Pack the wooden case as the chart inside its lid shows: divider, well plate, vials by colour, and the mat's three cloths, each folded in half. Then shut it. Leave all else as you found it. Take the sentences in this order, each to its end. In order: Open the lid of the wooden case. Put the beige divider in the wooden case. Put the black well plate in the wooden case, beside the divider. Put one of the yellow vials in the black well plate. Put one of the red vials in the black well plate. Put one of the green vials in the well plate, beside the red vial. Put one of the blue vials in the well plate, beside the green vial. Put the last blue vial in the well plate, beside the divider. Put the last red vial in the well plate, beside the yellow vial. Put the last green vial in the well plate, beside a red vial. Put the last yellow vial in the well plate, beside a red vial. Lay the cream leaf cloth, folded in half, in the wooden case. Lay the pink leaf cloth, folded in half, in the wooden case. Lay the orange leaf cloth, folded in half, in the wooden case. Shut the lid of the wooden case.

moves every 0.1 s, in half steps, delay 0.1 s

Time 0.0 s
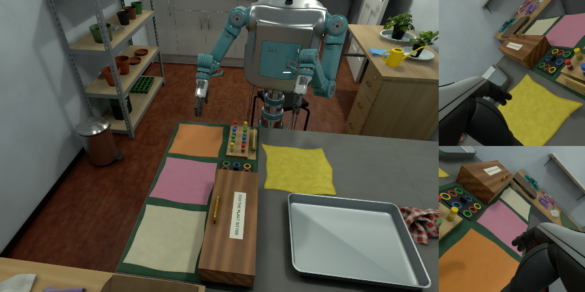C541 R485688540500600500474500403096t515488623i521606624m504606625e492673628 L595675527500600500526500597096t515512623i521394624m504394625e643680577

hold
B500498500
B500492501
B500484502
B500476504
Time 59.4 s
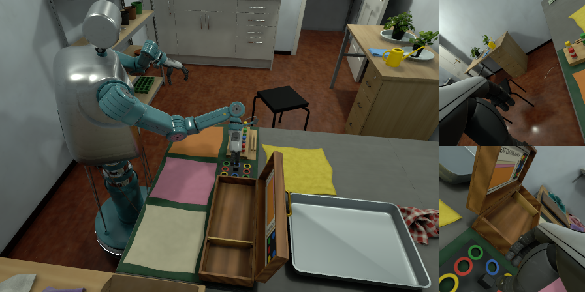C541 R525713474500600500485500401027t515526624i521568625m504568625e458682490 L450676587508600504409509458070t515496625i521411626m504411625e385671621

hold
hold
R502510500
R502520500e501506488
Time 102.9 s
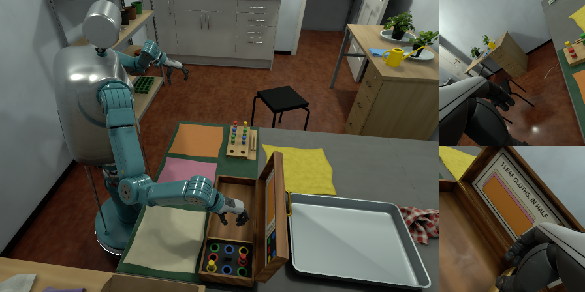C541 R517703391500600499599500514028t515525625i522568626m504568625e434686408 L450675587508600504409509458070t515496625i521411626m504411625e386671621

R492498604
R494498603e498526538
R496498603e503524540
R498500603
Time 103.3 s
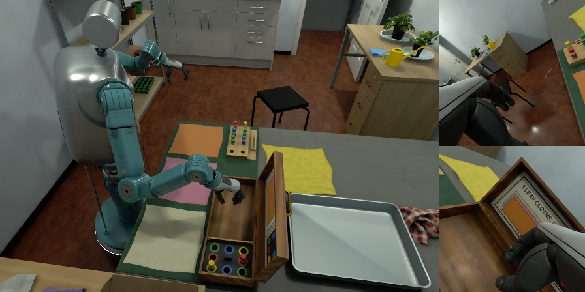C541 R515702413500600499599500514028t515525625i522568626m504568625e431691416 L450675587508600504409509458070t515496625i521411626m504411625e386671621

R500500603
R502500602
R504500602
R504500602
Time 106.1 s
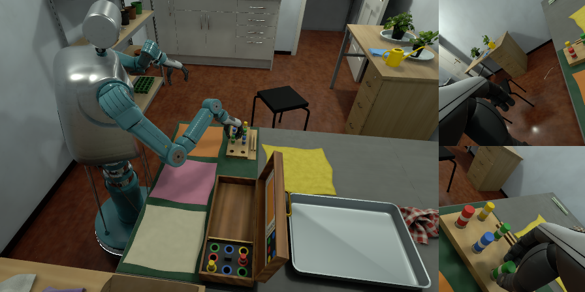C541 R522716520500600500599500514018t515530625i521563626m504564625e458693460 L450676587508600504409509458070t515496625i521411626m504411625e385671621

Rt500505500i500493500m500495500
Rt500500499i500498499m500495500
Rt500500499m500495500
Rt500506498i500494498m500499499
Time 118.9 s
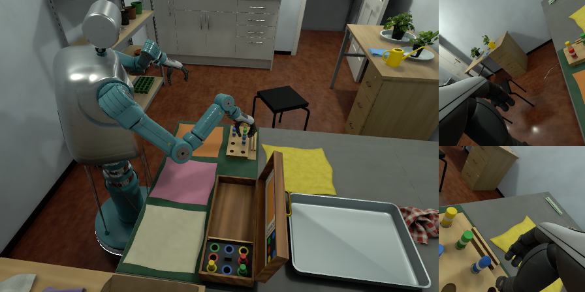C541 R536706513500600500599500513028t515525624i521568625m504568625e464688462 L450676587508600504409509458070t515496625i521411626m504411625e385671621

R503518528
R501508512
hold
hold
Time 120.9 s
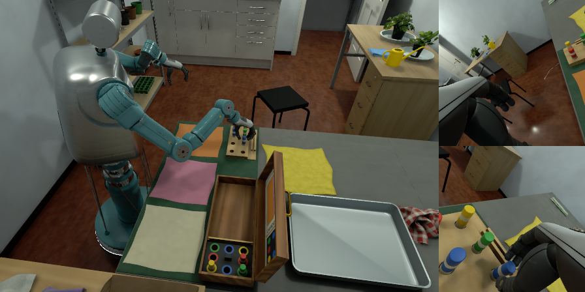C541 R536716518500600500599500514028t515525624i521568625m504568625e463688464 L450675587508600504409509458070t515496625i521411626m504411625e385671621

Rt500503500i500496500m500496500
hold
Rt500503500i500496500m500496500
Rt500503500i500496500m500496500
Ri500496500m500496500
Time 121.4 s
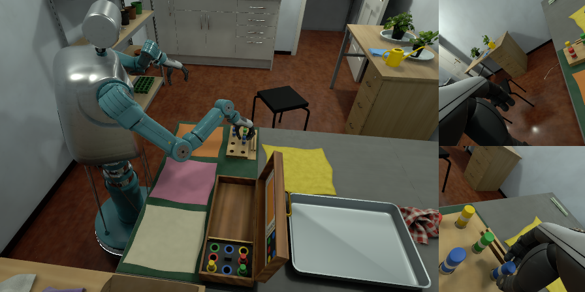C541 R536716518500600500599500514022t515528624i521564625m504564625e463688464 L450675587508600504409509458070t515496625i521411626m504411625e385671621

Rt500503500i500496500m500496500
Rt500503500i500496500m500496500
Ri500496500m500496500
Rt500498500m500498500
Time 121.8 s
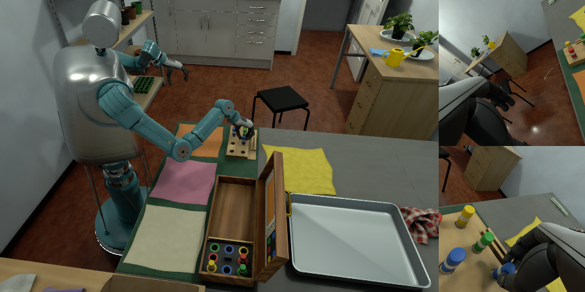C541 R536716518500600500599500514014t515530624i521560625m504560625e463688464 L450675587508600504409509458070t515496625i521411626m504411625e385671621

R500502500t500504499i499498499m500500499
Rt501510498i499496498m500499499
Rt501514496i499494497m501498498
Rt501508498i500496498m501498499
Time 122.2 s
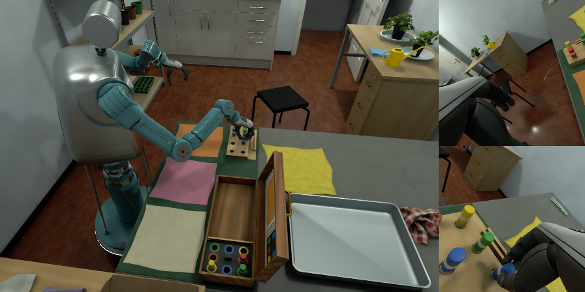C541 R536716518500600500599500514013t515531624i521559625m504559625e463688464 L450675587508600504409509458070t515496625i521411626m504411625e385671621

R500500500i500494498m500497499
hold
hold
hold
hold
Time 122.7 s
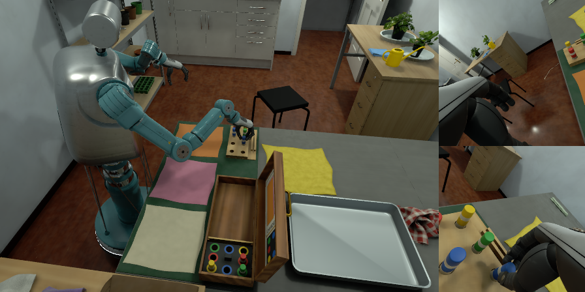C541 R536716518500600500599500514012t515532624i521559625m504559625e463688464 L450676587508600504409509458070t515496625i521411626m504411625e385671621

R500474500
R500446498
R499422488
R497416470
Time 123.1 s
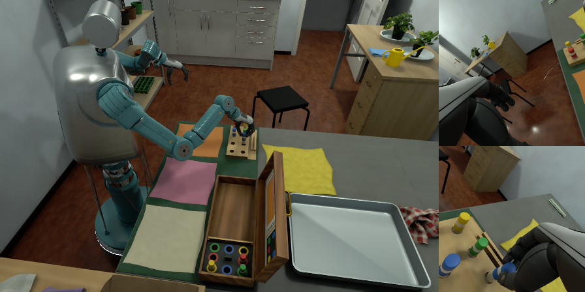C541 R536708518500600500599500514012t515532624i521559625m504559625e465687464 L450676587508600504409509458070t515496625i521411626m504411625e385671621

R493434442
R489460419t501509497i499494498m501496499
R485482405t501511497i499493498
R483492401i499492498
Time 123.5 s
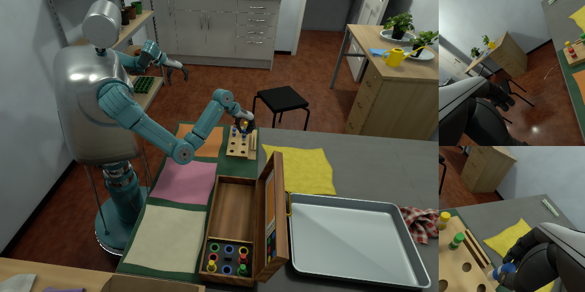C541 R534696504500600500599499514011t515532624i521559625m504558625e467686458 L450676587508600504409509459070t515496625i521411626m504411625e385671621

R482496399m500496498
R482498397498502502500
R482498397
R482498399
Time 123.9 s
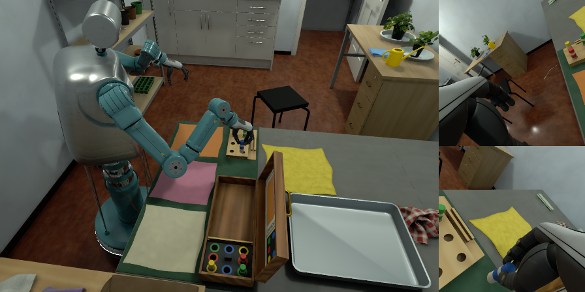C541 R530695483500600500599500514011t515532624i521558625m504558625e462688442 L450675587508600504409509458070t515496625i521411626m504411625e385671621

R482498399
R482498399
R482500399
R484500399
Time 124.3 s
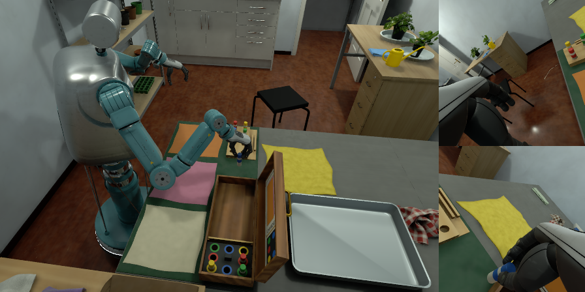C541 R527695461500600500599500514011t515532624i521558625m504558625e454689428 L450675587508600504409509459070t515496625i521411626m504411625e385671621

R486500397
R484500397
R484500397
R484500399
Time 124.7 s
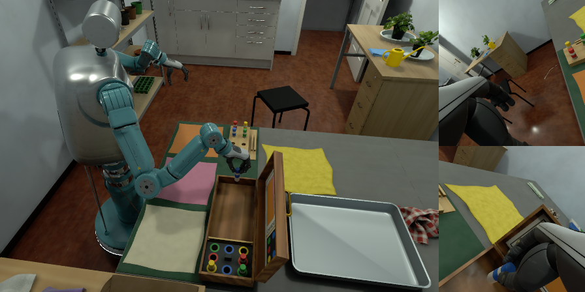C541 R524695439500600500599500514011t515532624i521558625m504558625e445687416 L450675587508600504409509459070t515496625i521411626m504411625e385671621

R486500399
R486500399
R486500399
R484500399
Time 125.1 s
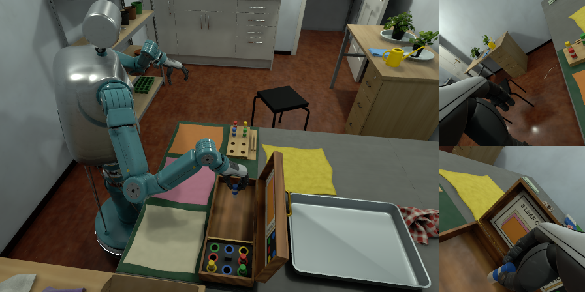C541 R521695418500600500599500514011t515532624i521558625m504558625e438685409 L450675587508600504409509459070t515496625i521411626m504411625e385671621

R484500397
R486500397
R486500399
R486500399
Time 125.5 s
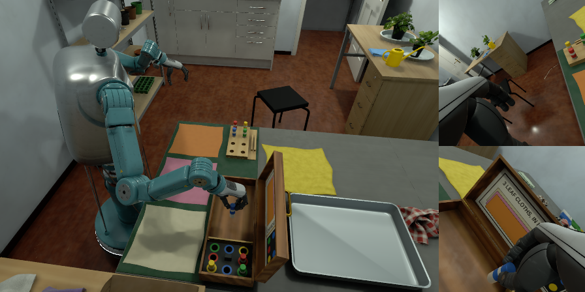C541 R518695396500600500599500514011t515532624i521558625m504558625e434682404 L450675587508600504409509458070t515496625i521411626m504411625e385671621

R486498399
R486500399
R486502399
R486506399
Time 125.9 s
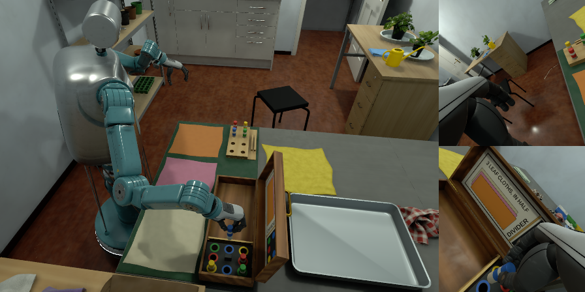C541 R515695374500600500599500514011t515532624i521558625m504558625e434676399 L450675587508600504409509459070t515496625i521411626m504411625e385671621

R488520409
R489538423
R493548455
R498544484t500511497
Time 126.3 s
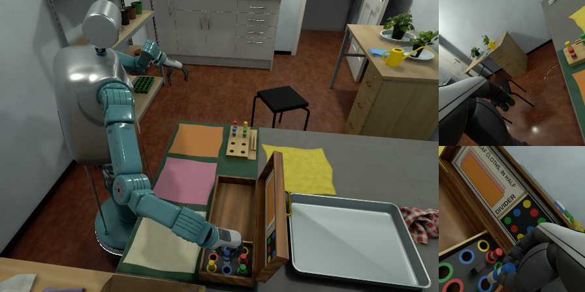C541 R513700356500600501599500514011t515532624i521558625m504558625e437669395 L450675587508600504409509459070t515496625i521411626m504411625e385671621

R500528500
hold
hold
hold
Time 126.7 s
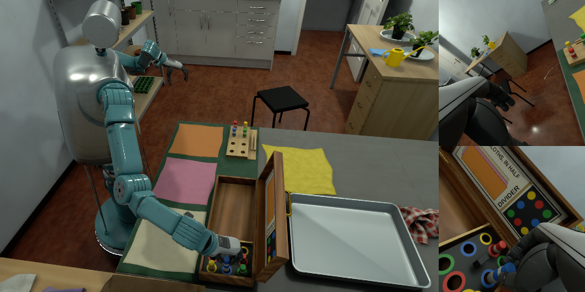C541 R512705356500600500599500514011t515532624i521558625m504558625e437670395 L450675587508600504409509458070t515496625i521411626m504411625e385671621

R502502500
R504506502
R504506502500498498500
R502506502
R500504500
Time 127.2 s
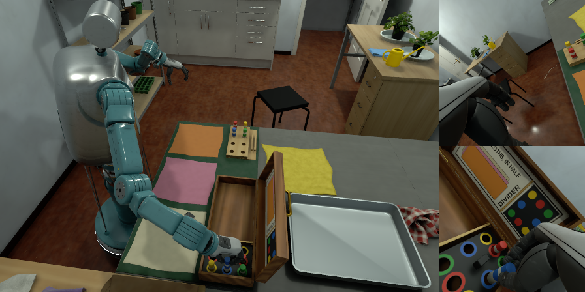C541 R513706356500600500599500514011t515532624i521558625m504558625e437670395 L450675587508600504409509458070t515496625i521411626m504411625e385671621

R500504500
R500506500
R500506500
R500506500
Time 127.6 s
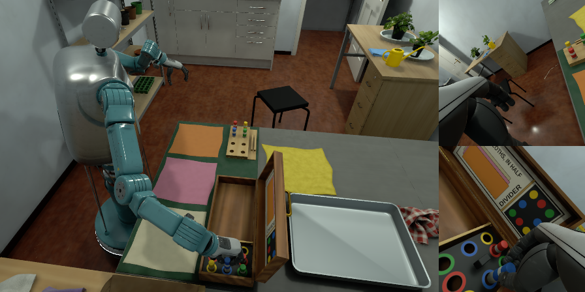C541 R513707356500600500599500514011t515532624i521558625m504558625e437671396 L450675587508600504409509458070t515496625i521411626m504411625e385671621

R500508500
R500510500
R500510500
R500512500
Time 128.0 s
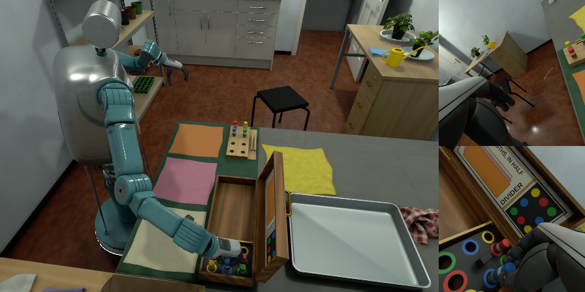C541 R513709356500600500599500514011t515532624i521558625m504558625e437671396 L450675587508600504409509458070t515496625i521411626m504411625e385671621

R500512500
R500512500
R500512500
R500510500
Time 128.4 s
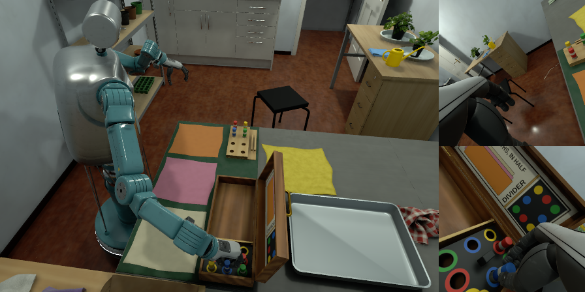C541 R513711356500600500599500514011t515532624i521558625m504558625e437672396 L450675587508600504409509458070t515496625i521411626m504411625e385671621

R500510500
R500510500
R500508500
R500506500
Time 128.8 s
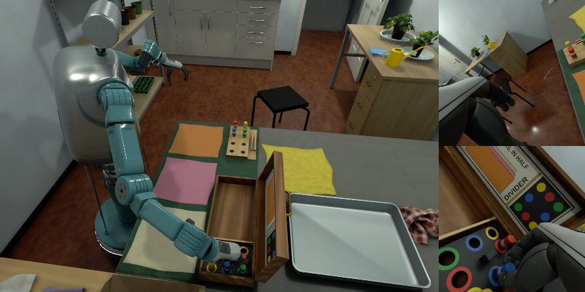C541 R513714356500600500599500514011t515532624i521558625m504558625e438672397 L450675587508600504409509458070t515496625i521411626m504411625e385671621

R500506500
R500506500
R498508500
R500500500
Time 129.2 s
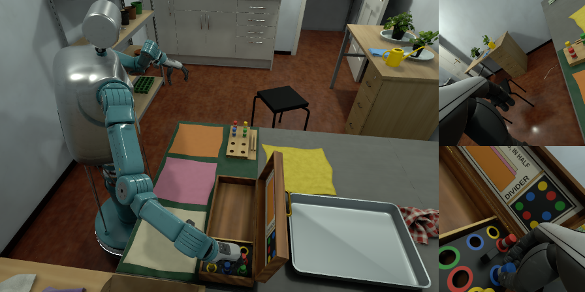C541 R513715356501600500599499514011t514532624i521558625m504558625e438672397 L450675587508600504409509458070t515496625i521411626m504411625e385671621

hold
hold
hold
hold
hold
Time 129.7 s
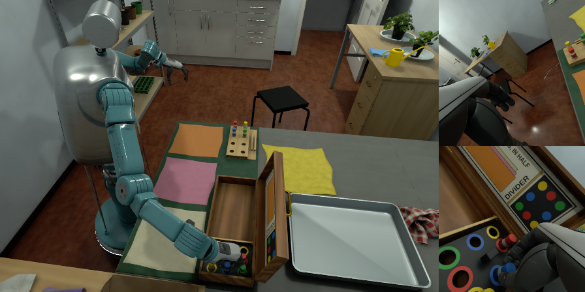C541 R513714356500600500599500514011t514532624i521558625m504558625e438672397 L450676587508600504409509458070t515496625i521411626m504411625e385671621

Rt501511497i500493497m500497499
Rt501505499i500497499m500499500
Rt500499500i500501500m501500500
Rm500501500
Rt500498500i500502500m500502500
Rt500498500i500502500m500502500
